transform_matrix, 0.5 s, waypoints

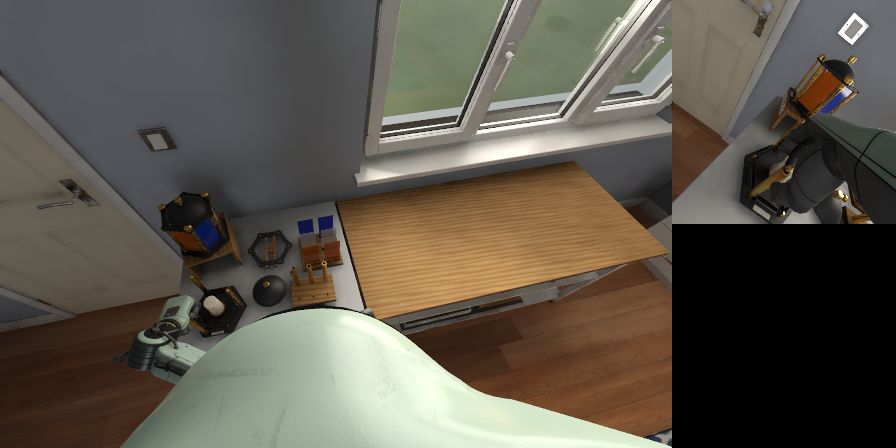R 427 406 898, 4 1 -100, 100 4 4, 31, tips 19 31 148, 31 81 150, 8 81 150, -13 49 79. Base. Camera 101 -13 1787, 56 -10 -82, -18 -98 0
matrix: -0.045 0.998 0.043 0.427 0.999 0.045 0.012 0.406 0.010 0.044 -0.999 0.898; gripper: 0.031; thumb: 0.019 0.031 0.148; index: 0.031 0.081 0.150; middle: 0.008 0.081 0.150; ring: -0.013 0.049 0.079
base: 0.000 0.000 0.000

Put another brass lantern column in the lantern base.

matrix: -0.045 0.998 0.044 0.430 0.999 0.045 0.012 0.397 0.010 0.044 -0.999 0.939; index: 0.031 0.082 0.150
